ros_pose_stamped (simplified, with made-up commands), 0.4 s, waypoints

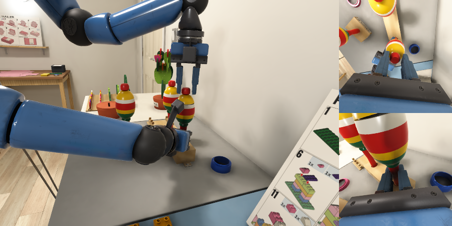R 562 -51 79, 65 69 -31, 73 -68 0, 18. L 562 -53 223, 0 0 -100, 92 -39 0, 32. Base. Camera 347 -536 339, 31 89 -34, 95 -31 4
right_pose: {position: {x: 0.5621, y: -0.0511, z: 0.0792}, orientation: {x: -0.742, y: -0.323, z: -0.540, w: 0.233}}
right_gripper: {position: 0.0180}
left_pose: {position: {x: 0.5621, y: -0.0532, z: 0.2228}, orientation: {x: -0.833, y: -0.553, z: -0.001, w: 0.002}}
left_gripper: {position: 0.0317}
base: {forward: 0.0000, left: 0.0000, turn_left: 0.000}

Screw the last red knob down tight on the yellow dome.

right_pose: {position: {x: 0.5625, y: -0.0508, z: 0.0795}, orientation: {x: -0.744, y: -0.321, z: -0.538, w: 0.232}}
right_gripper: {position: 0.0000}
left_pose: {position: {x: 0.5626, y: -0.0531, z: 0.2228}, orientation: {x: -0.489, y: -0.872, z: -0.001, w: 0.002}}
base: {forward: 0.0000, left: 0.0001, turn_left: 0.000}
